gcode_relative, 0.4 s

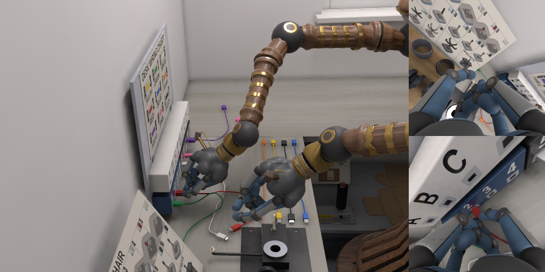R 833 231 67, 71 9 -70, -69 -8 -72, 0, tips 0 25 138, 10 10 173, 0 -25 97, -13 10 174. L 618 544 244, 77 10 -63, 63 8 78, 0, tips 0 -25 139, 17 -1 179, 0 25 98, -17 0 179. Base. Camera 508 1444 962, 17 -85 -49, -98 -17 -6

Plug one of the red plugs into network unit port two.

T1 G91 G1 X-14.2 Y-1.1 Z-7.1
T2 G91 G1 X0.6 Y0.1 Z-0.4
M100 (base) 0.5 0.1 0.0
